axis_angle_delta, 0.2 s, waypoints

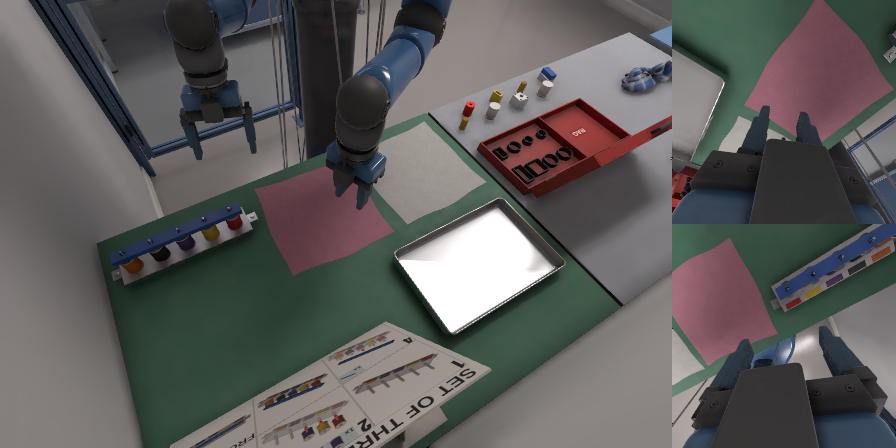R 350 -229 1014, 24 2 -97, 11 -99 1, 94. L 448 12 969, -1 -1 -100, -66 -75 1, 40. Base. Camera 861 -64 1530, -53 6 -85, 8 100 2

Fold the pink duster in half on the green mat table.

right position: 0.0 -0.1 0.0; rotation: 0.93 -0.37 0.04 0.1
left position: 0.0 -0.1 0.0; rotation: 0.78 -0.62 -0.03 0.2
base: -2.2 2.4 5.6
